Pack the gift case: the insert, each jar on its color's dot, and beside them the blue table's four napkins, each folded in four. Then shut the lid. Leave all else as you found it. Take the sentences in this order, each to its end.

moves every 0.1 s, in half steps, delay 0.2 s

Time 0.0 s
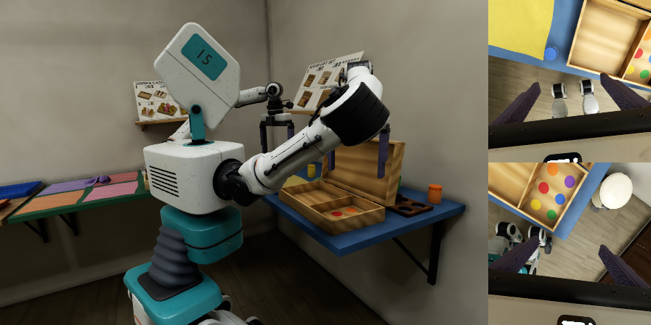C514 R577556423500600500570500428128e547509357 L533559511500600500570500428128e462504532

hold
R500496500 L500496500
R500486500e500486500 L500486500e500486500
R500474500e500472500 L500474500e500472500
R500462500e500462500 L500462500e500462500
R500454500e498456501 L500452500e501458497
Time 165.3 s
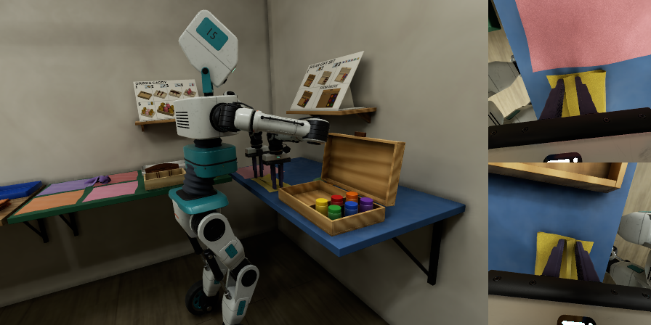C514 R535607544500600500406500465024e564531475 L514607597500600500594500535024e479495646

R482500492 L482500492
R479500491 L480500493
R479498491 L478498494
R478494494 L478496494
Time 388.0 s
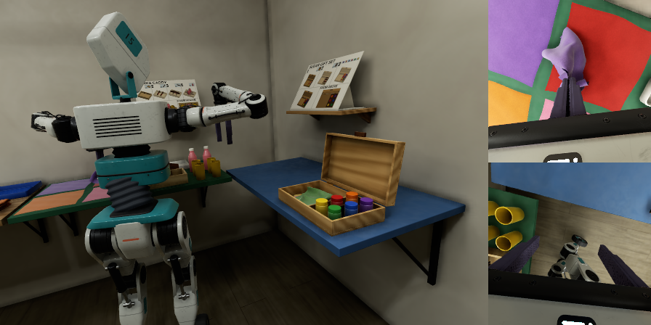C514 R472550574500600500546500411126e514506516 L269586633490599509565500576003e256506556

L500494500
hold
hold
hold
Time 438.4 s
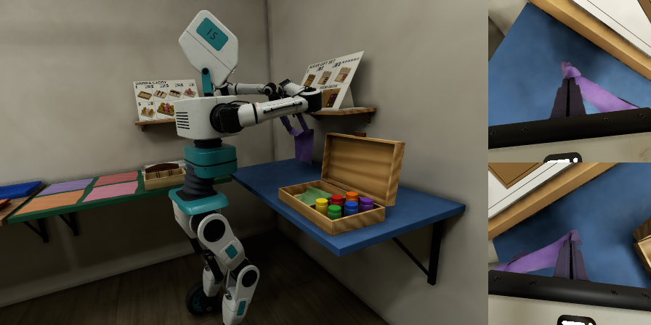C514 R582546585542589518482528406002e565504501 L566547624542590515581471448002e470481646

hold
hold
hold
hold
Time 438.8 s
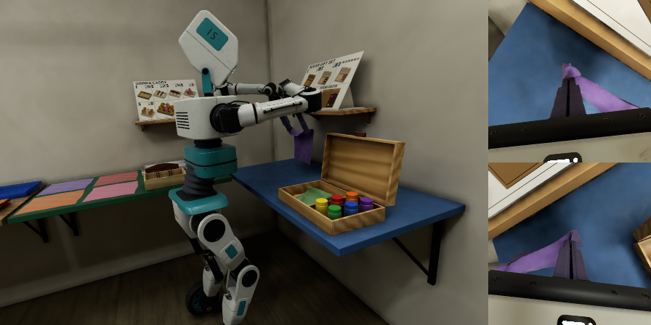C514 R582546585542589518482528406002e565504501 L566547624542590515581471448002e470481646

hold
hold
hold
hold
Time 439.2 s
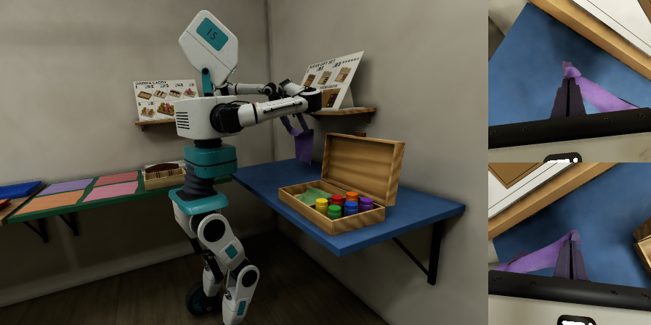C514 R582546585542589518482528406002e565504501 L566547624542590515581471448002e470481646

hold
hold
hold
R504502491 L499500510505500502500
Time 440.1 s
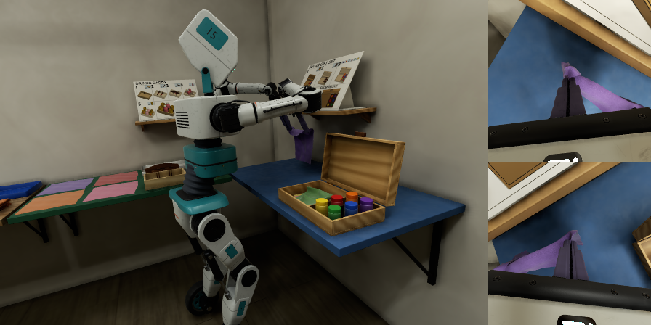C514 R582546585542589518481527406002e565504501 L566546624542589517579474445002e471480645

hold
hold
hold
hold
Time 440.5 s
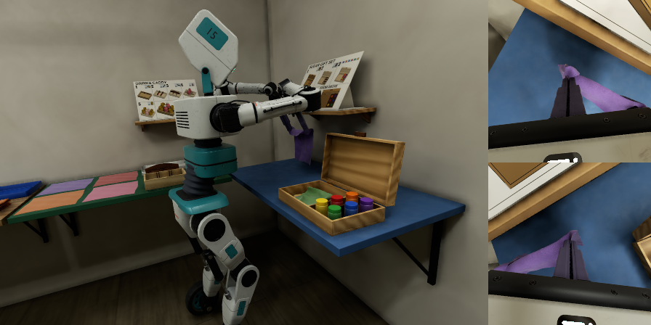C514 R582546585542589517481527406002e565504502 L566546624542589517578474443002e471480645

hold
hold
hold
R503510496 L499508503501500502500
R500518496 L499518503
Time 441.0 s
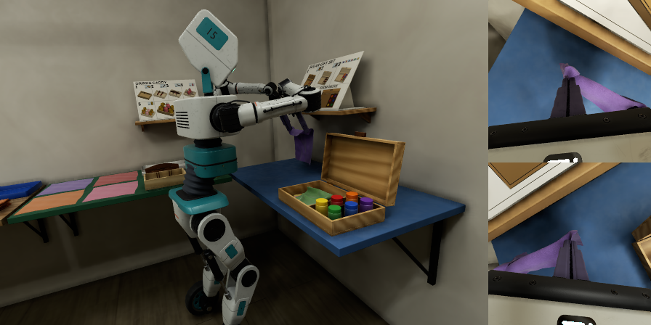C514 R582546585542589517481527406002e565504502 L566546624542589517578475443002e471480645

R499528494498500501500 L497528502501500502500
R499536494 L496536500501502502500
R496546493 L495544498
R491552492499502503500 L492550498502502503500
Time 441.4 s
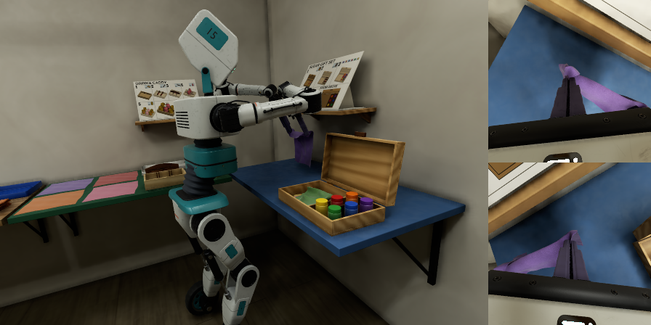C514 R582550585542589517481527405002e565505501 L566550623541590517578475442002e471481645

R487550489497500504500 L485550494502502503500
R482548485497500504500 L480548488500502504500
R475544480497500506500 L473544485499500507500
R468540476496502509500 L467540482498500508500
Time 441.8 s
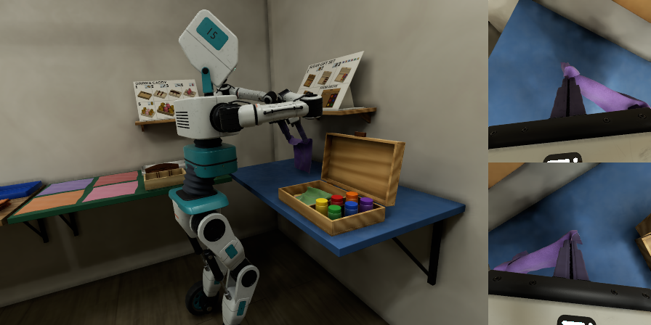C514 R580560584540590516481526405002e566510500 L564560622539590516577477441002e472484647

R465538474494502510500 L463536479496500509500e500502500
R461536471494500510500 L460534479497500511500
R460536470495500512500 L459534477497500511500
R462534469495502512500 L460534474497500511500
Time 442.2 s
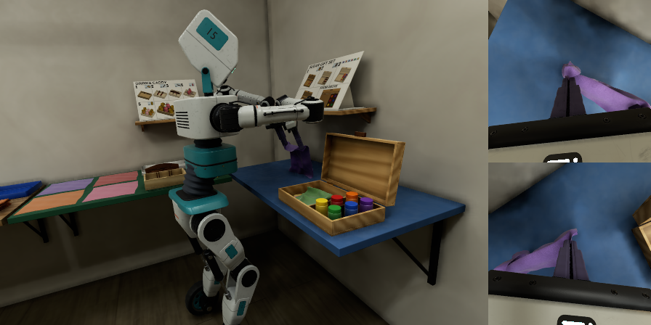C514 R573568580535593514479522405002e566514498 L557568618534593514578480441002e472486647

R461534471494500510500 L459534477497500511500
R461534471494500510500 L459536477497500511500
R460534470494502510500 L459534477497500511500
R460534470494502510500 L458532475497500511500
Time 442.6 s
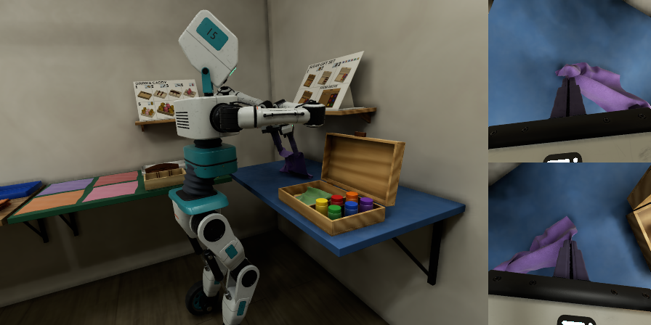C514 R564575574528595512478518404002e567517495 L548575612528595512579484441002e473487648

R458532471494500510500 L457532476497500511500
R457532472494500510500 L455532477495500512500
R457532472494500510500 L455530477495500512500
R457530472494500510500 L455530477497500511500e505504497
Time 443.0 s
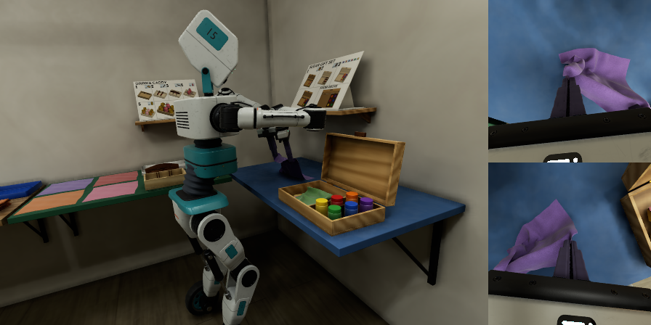C514 R556581569521597509477514404002e567521493 L540581607521597509580488442002e473489648

R456528470493500513500 L452530476497500511500
R456528470493500513500 L452528476497500511500
R454530471494500510500 L455528477495500512500
R454530471494502510500 L455530477495498512500
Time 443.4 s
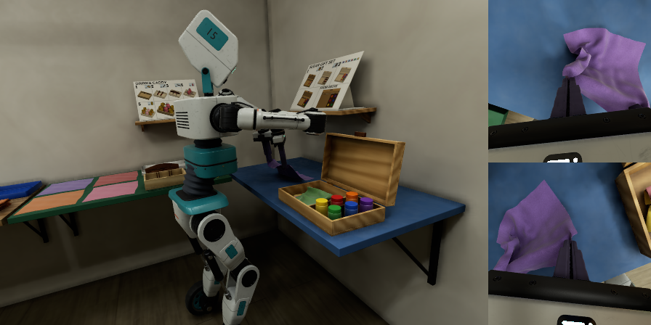C514 R547587563514599506476509403002e566525491 L530587602514599505581492442002e474491648

R456528470494502510500 L452528476498500513500
R457526472494500510500 L452526476498500513500
R454524471494500510500 L452524476497500511500
R452522472496500509500 L452522479498500508500
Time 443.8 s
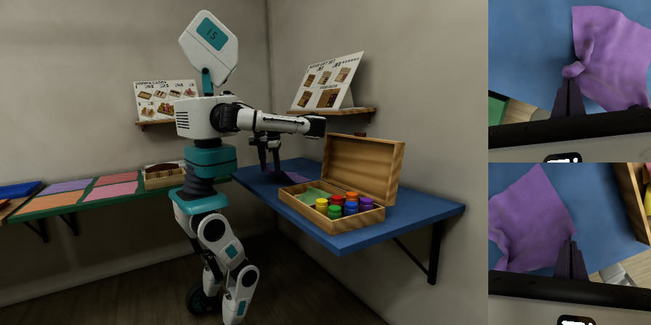C514 R537593558507600503475504403002e566528489 L521593596506600502582497442002e475494649

R457516476497500506500 L455518482498500505500e502498499
R465512478496500505500 L463512484500500504500
R472510483 L473508488500500504500
R479508487497500504500 L480508493
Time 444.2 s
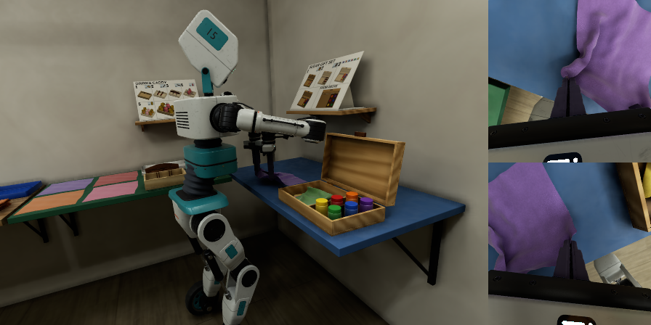C514 R528596554502600501475501403002e565532488 L512597592501600500582499443002e475495649

R488504491 L487506498
hold
hold
hold
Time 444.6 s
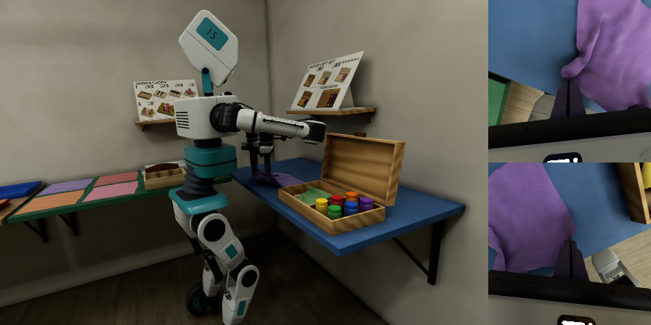C514 R525597552500600500475500403002e565533488 L509598590500600500582500442002e476495648

R500508496 L498508501
R500516496 L498516501
R500524496 L497524502
R499528494 L497528502
R498532492 L497532502
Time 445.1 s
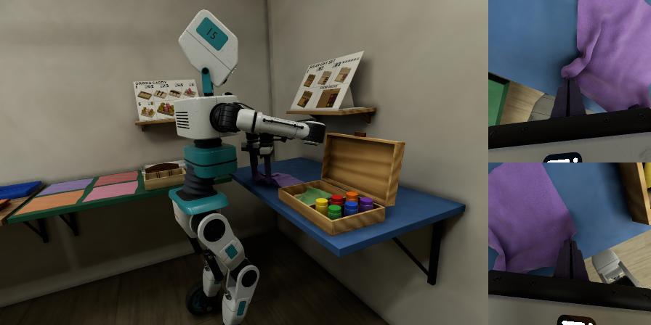C514 R525600552500600500475500403002e565534488 L509600590500600500582500443002e476496648

R496532493 L495532503
R499526494 L495526503
R498518492 L497518502
R499510494 L497510502
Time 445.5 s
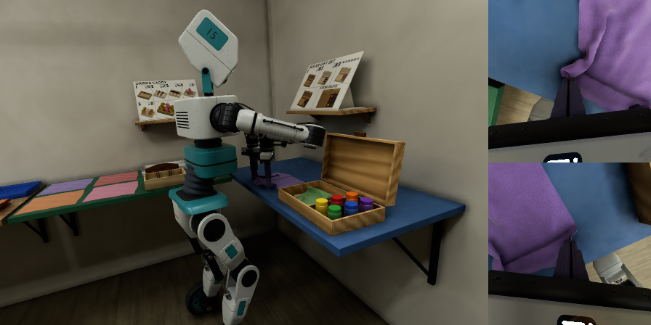C514 R524606552500600500475500403002e564537487 L508606590500600499582500442002e478500648

R499506494
hold
R499502494
R500500500500500500500 L500500500500500500500
hold
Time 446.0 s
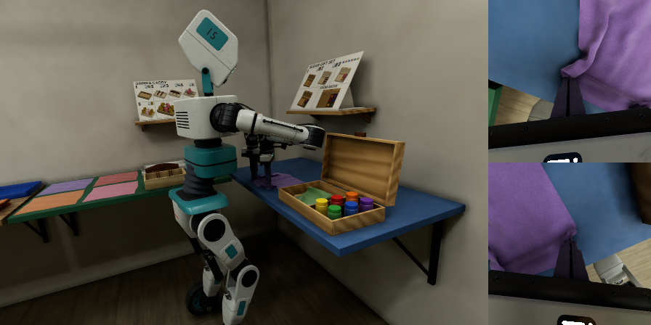C514 R524607552500600501475501403002e563538487 L508607590500600499582500442002e478502648

hold
hold
R500500500500500500500 L500500500500500500500
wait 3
R499500498500500500516 L500500500500500500516
hold
hold
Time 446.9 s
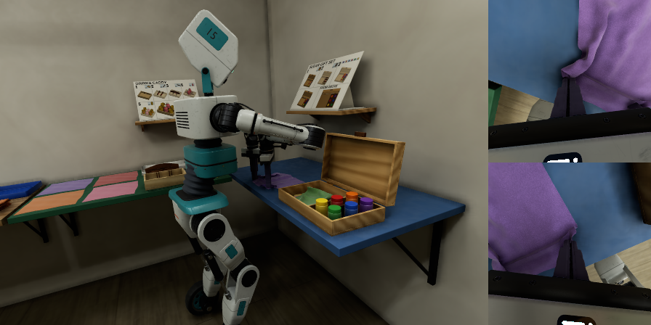C514 R525607552500600501475501403002e563538487 L508607590500600499582499442002e478502648

hold
hold
hold
hold
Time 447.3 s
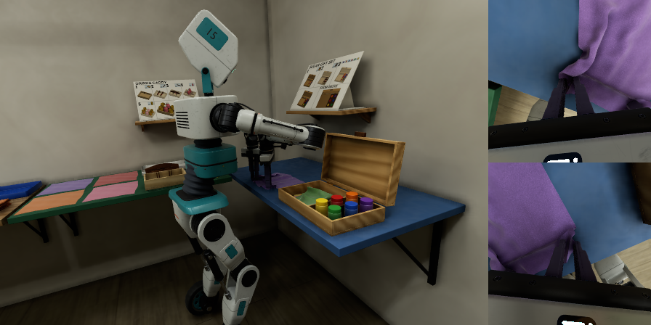C514 R524607552500600501475501403018e563538487 L508607590500600499582499442018e478502648

R498502497498500501500 L497502502501500502500
R496502489496500500500 L491504505
R494502485 L488502507501500502500
R492500486498500501500 L488500507
R492498486 L488498507
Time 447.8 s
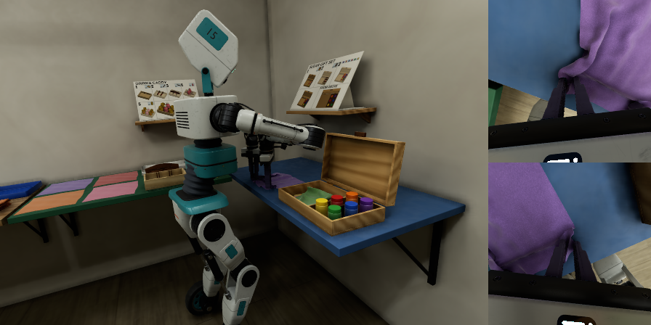C514 R524608551500600500475500403018e563538487 L508608590500600499582500442018e478502648

R493498483 L486500508
R492500482 L481500511
R491500480 L475500516
R489500481 L475498516
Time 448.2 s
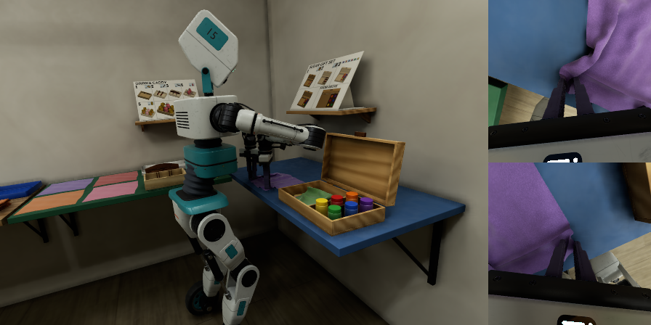C514 R523607548500600499475499403018e563538485 L505607592499600499582500442018e476502650

R490498483 L477496513
R494490485 L483490510
R496482489 L490482506
R497470495 L495472503
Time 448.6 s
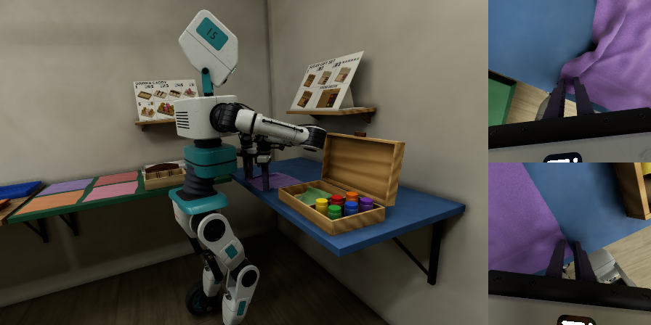C514 R520607543500600499475499403018e563538482 L499607595499600499582500443018e471501653

R499462498 L498462501
R501468502 L500468500
R500486500
hold
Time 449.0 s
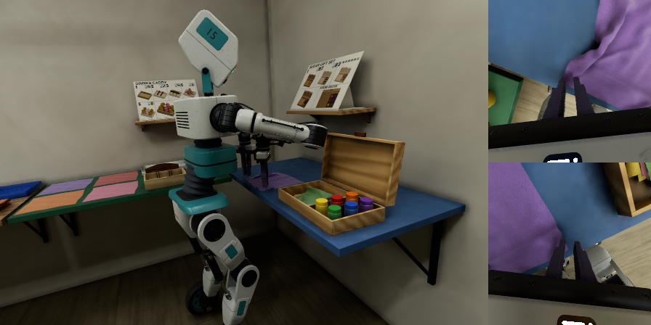C514 R520601542500600499475499403018e564536481 L498601596499600499582500442018e468497655

L500500500
hold
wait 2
L503500501
hold
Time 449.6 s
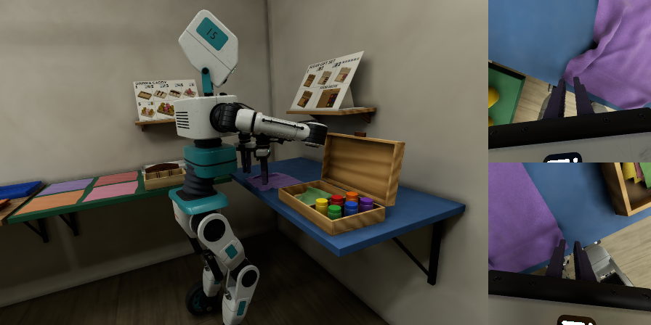C514 R520599542500600499475499403018e564535482 L498599596499600500582500443018e467496655

hold
hold
R504496503500504500500 L504498503502496499500
R507494505500510500500 L506494506500490500500
R513492507500516500500 L509490508500484500500
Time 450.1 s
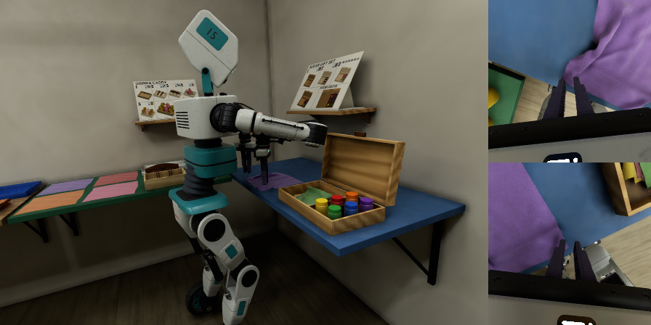C514 R520599542500600499475499403018e564535482 L498599596499600500582500443018e467496655

R516490507500520500500 L513488511500480500500e496488497
R520486512500524500500 L518486515500474500500
R526484513500528500500 L521482518500470500500
R526484513500530500500 L522480520500468500500
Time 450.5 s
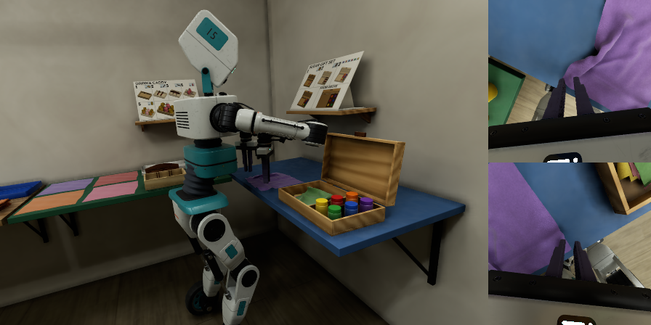C514 R522597543500600499465499406018e564534482 L500597598499600500588501452018e466494655

R526482513500530500500 L521482518500468500503
R526484513500530500500 L521484518500468500500
R526486513500530500506 L520488516500468500508
R526490513499530498500 L522494515500468500500
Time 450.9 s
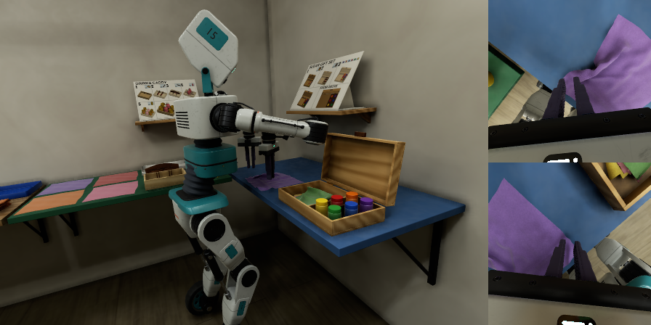C514 R528594546499600499445499416018e565532481 L505593602499600500597500474018e464493656

R525494516499530498513 L523498512500470500506
R525498516500530500500 L525500511500470500500
R527500515502530499506 L525500511500468500506
R527500515502530499500 L524500510500468500500e509494492
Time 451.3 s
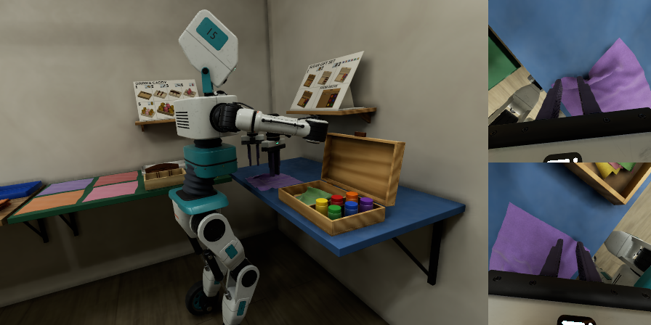C514 R533591549499600499427499431031e565531482 L510592605499600499600501498032e464493656

R527500515500528500505 L524500510502470499504
R524500514500524500500 L521500509502472499500
R519500513500522500500 L517500509500478500500
R514500508502516499500 L513500507500484500500
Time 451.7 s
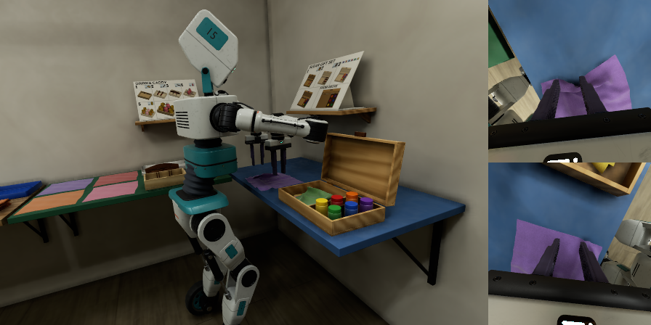C514 R539591553499600499414499449042e565531483 L515591607499600499598501522042e466492654

R510500506502510499500 L509500504500488500500
R505500502500506500500
R501500502500502500503 L501500502500498500503
hold
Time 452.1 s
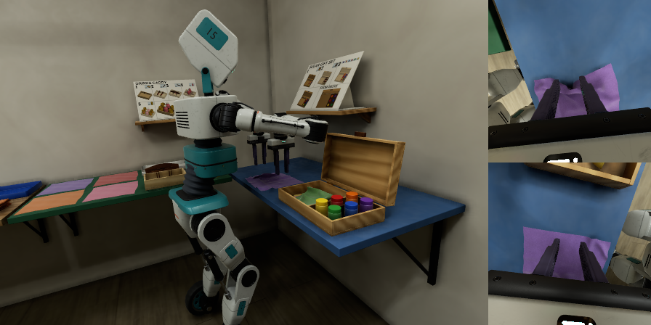C514 R543591555499600500408499461042e565531483 L518592609499600499594501535042e467492654

hold
hold
hold
hold
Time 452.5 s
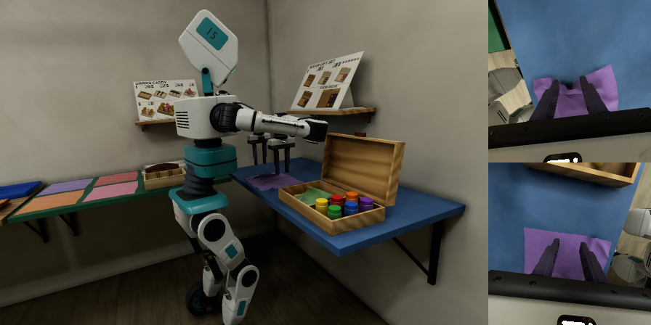C514 R543591555499600500408499461045e565531483 L518592609499600499593501536045e467493654

hold
R498510501 L503508494496500497500
R497520502504500503500 L506518485494498497500
R494532506509500504500 L508528477488496495500
R494540506511500503500 L510536474485496494500
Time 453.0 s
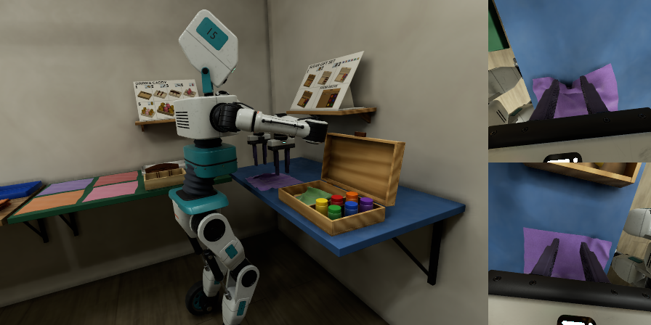C514 R542593555499600500408499461045e565532483 L519593608500600498593501536045e467493654

R493544504508500502500 L509542475488496495500
R495544503505500502500 L507542480494498497500
R498536501 L506536485496500497500
R500524500 L504526491
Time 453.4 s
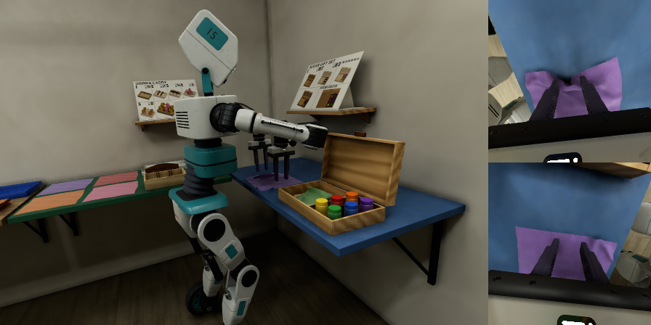C514 R541601556496600506408499461045e563536479 L520601603504599489592501539045e468499655

R500512500 L501514497
L502504499500500500497
hold
L500500500
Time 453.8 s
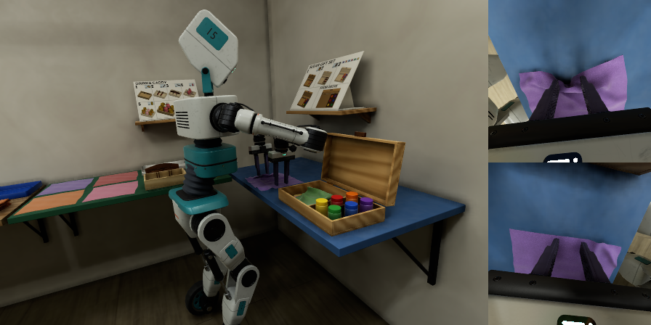C514 R541606556496600507408499461045e562539479 L521606601504599488592501539045e470503655

L500500500500500500509
hold
L500500500
hold
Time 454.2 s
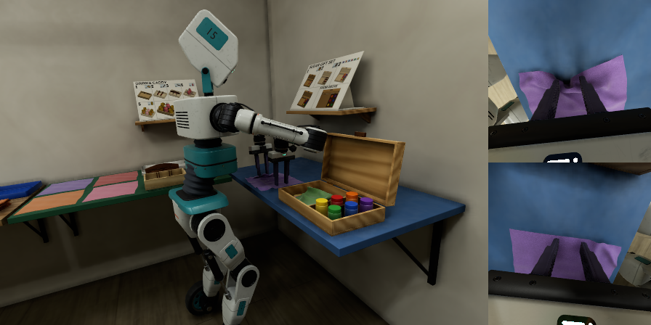C514 R541606556496600507408499461045e562539479 L521606601504599488592501539042e470503655

hold
R500502500
R500502500501500502500 L500502500
R500502500 L500504500
R500502500 L500506500
R500504500
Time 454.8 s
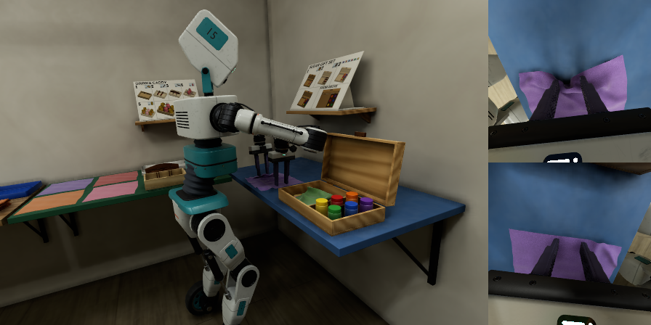C514 R541606556496600508408499461045e562539478 L521606601504599488592501539044e470503655

L499504498
R500502500 L499504498
R498502501
R498504501 L500502500
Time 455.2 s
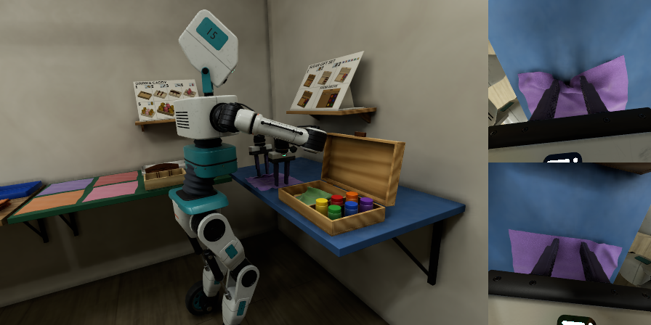C514 R541607556495600508408499461045e562539478 L521607601504599488592501539044e471504654

R500502500
R500502500 L502502499
L502504499
R500502500 L500504500
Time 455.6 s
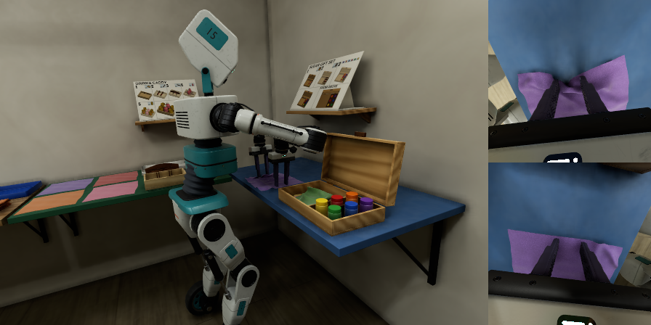C514 R541607556495600508408499461045e562539478 L521607601504599488592501539044e471504654

R500502500 L500504500
L500504500
R500502500 L500506500
L498506501
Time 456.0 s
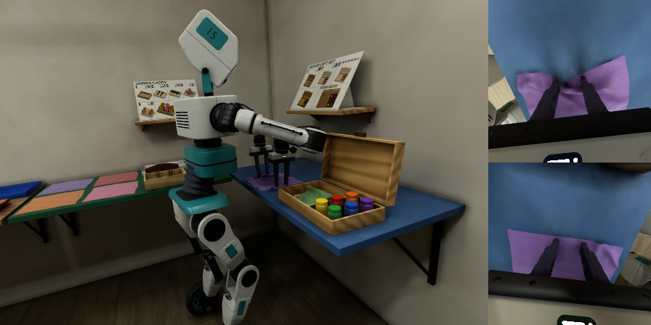C514 R541608556496600508408499461045e562540478 L521608601504599488592501539044e471505654

R500502500 L497506504
R500504500 L497506506
L494506510
R499502503 L493506513
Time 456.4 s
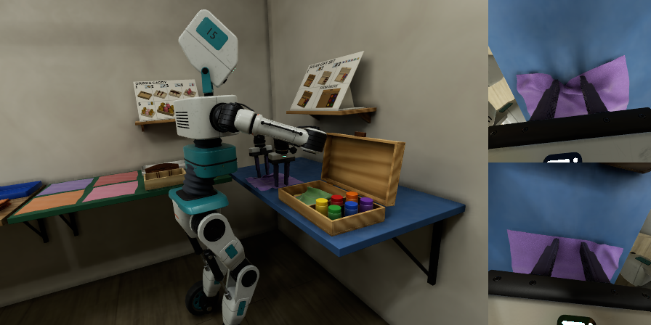C514 R541608556496600508408499461045e562540478 L521608601505599488592500539044e471505654

R499502503500500500497 L493506513
R500502500 L493506513
L493508513
R500504500500500500508 L493508513
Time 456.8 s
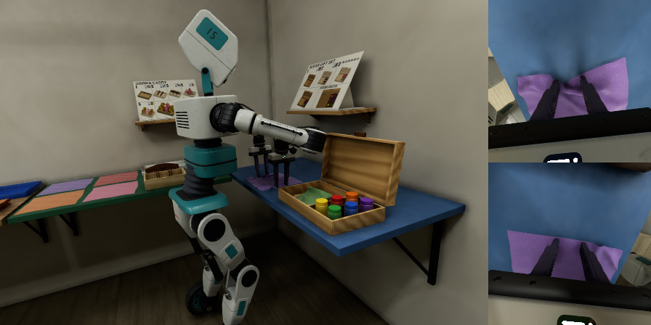C514 R541608556496600508408499461045e562540478 L521608603505599488592500539044e469505655

L493506513
L493506513
L493506513
R500502500 L494508510
